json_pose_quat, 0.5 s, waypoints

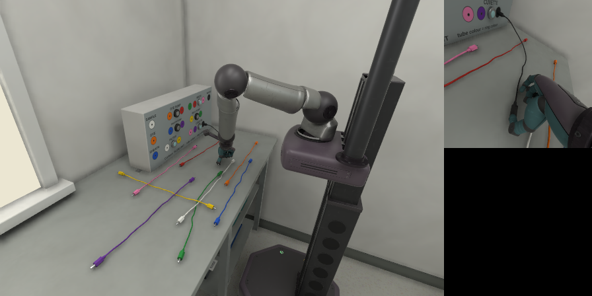R 479 -96 856, 22 2 -97, 9 -100 0, 38, tips 15 11 113, 15 83 114, 6 43 74, -10 40 66, -21 39 60. Base. Camera 74 862 1455, 34 -82 -45, -92 -40 4
{"arm": {"position": [0.479, -0.096, 0.856], "rotation": [0.006, -0.993, -0.043, -0.112], "gripper": 0.038, "thumb": [0.015, 0.011, 0.113], "index": [0.015, 0.083, 0.114], "middle": [0.006, 0.043, 0.074], "ring": [-0.010, 0.040, 0.066], "little": [-0.021, 0.039, 0.060]}, "base": [0.000, 0.000, 0.000]}

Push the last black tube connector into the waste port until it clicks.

{"arm": {"position": [0.466, -0.129, 0.873], "rotation": [0.047, -0.920, -0.373, -0.111], "thumb": [0.014, 0.010, 0.113], "index": [0.015, 0.084, 0.114], "middle": [0.006, 0.043, 0.075]}}
